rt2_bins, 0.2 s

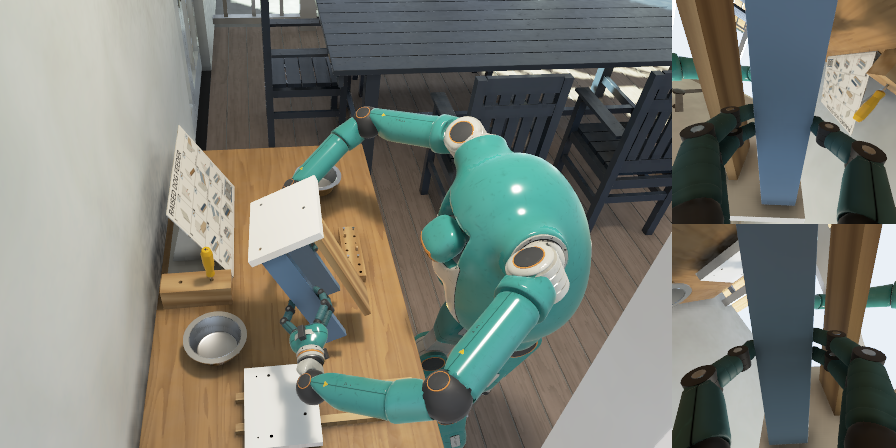R 489 -88 213, 1 100 -1, -90 1 44, 53, tips 0 -36 145, 12 34 146, -12 34 146. L 494 83 214, -2 -100 1, 89 -2 -45, 53, tips 0 35 145, 12 -35 146, -12 -35 146. Base. Camera 576 954 1283, -12 -72 -68, -99 13 4

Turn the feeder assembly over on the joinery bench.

0 130 129 124 127 86 128 178 128 128 128 128 128 128 128 128 128 130 128 124 127 85 128 178 128 128 128 128 128 128 128 128 128 128 128 128
